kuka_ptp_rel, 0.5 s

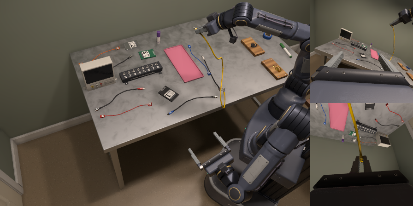R joints -69 39 -47 56 -14 64 33, 565 39 435, 73 -2 -68, 3 100 1, 11. L joints 82 2 -2 119 70 98 55, 291 424 248, 89 -45 -7, -41 -86 30, 110. Torso joints 443. Base. Camera 197 933 1165, 32 -49 -81, -82 -58 3

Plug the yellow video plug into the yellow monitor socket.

R: PTP_REL {A1 0.28, A2 0.13, A3 0.09, A4 -0.60, A5 0.15, A6 0.34, A7 -0.23}
R: GRIP(0.3)
